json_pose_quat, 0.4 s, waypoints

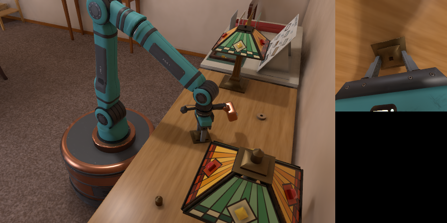R 609 105 16, 0 0 -100, -78 63 0, 57. Base. Camera 1061 -620 809, -53 58 -62, 74 68 1
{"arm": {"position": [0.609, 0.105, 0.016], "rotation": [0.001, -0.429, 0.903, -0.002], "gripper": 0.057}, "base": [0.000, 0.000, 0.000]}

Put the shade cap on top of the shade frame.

{"arm": {"position": [0.609, 0.106, 0.026], "gripper": 0.047}}
